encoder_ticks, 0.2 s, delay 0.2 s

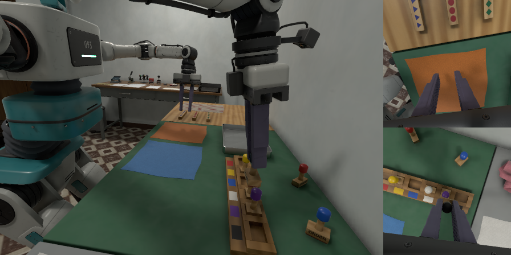R joints 113 49 -112 79 -79 80 32, 573 -340 930, 17 0 -99, -6 -100 -1, 19. L joints 97 57 -96 99 103 -83 -62, 461 257 868, -4 -19 -98, 97 -22 0, 32. Torso joints 283. Base. Camera 425 -647 1094, 7 94 -34, 100 -6 5
3332,2601,777,2949,1146,2962,2409,19,3150,2696,951,3174,3223,1099,1344,32,283,0,0,2048

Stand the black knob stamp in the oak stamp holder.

3285,2631,744,2909,1129,2902,2362,0,3149,2696,951,3174,3222,1100,1344,32,283,0,0,2048
